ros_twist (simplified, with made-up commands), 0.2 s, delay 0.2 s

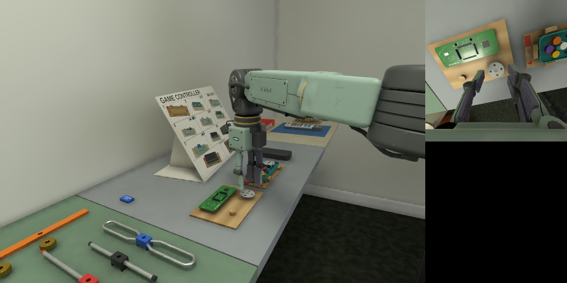R 658 -40 58, 1 0 -100, -63 -78 -1, 47. Base. Camera 657 561 342, 14 -95 -28, -99 -13 -4

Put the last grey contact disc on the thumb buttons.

twist: {linear: {x: -0.002, y: 0.000, z: -0.027}, angular: {x: -0.01, y: 0.02, z: 0.00}}
gripper: {position: 0.047}
cmd_vel: {linear: {x: 0.000, y: 0.000}, angular: {z: 0.00}}
